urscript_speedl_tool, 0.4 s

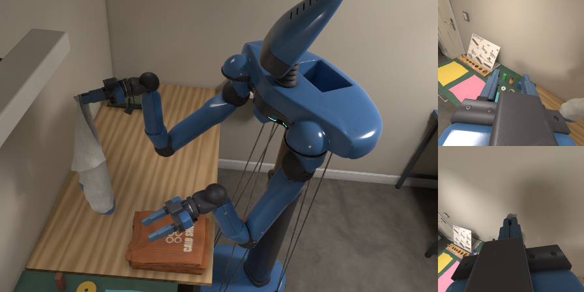R -379 757 1049, -90 10 -43, -43 -1 90, 5. L -115 943 669, -86 28 -43, -45 -1 89, 49. Base. Camera 1479, 7 66 75, 100 -10 0

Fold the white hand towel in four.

speedl(in_tool([0.000, 0.001, 0.000, 0.00, 0.00, 0.00]), a=5) # right
rq_move(237) # right
speedl(in_tool([0.000, 0.001, 0.000, 0.00, 0.00, 0.00]), a=5) # left
rq_move(123) # left
set_base([-0.076, -0.156, -0.354])
